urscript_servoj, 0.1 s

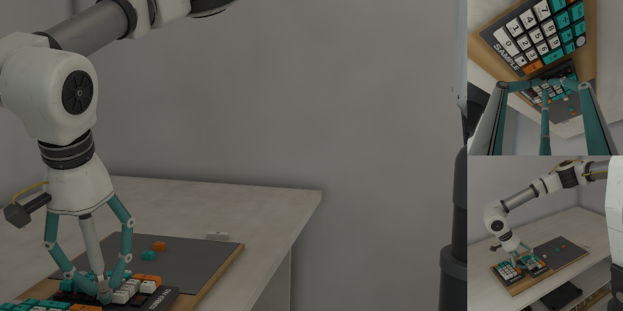R joints 80 -1 -107 67 -100 92 -48, 478 50 47, -2 -38 -92, 49 -81 32, 16, tips 0 -14 199, 11 7 199, -14 8 199. Torso joints 396. Base. Camera 138 891 399, 20 -96 -20, -98 -20 1
servoj([1.4006, -0.0225, -1.8648, 1.1664, -1.7487, 1.6112, -0.8304])
rq_move(231)
set_thumb([0.000, -0.014, 0.199])
set_index([0.011, 0.007, 0.199])
set_middle([-0.014, 0.008, 0.199])
set_torso([0.396])
set_base([0.000, 0.000, 0.0000])

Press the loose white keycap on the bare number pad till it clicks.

servoj([1.4000, -0.0214, -1.8655, 1.1691, -1.7499, 1.6099, -0.8282])
rq_move(223)
set_thumb([0.000, -0.017, 0.199])
set_index([0.014, 0.009, 0.199])
set_middle([-0.017, 0.010, 0.199])
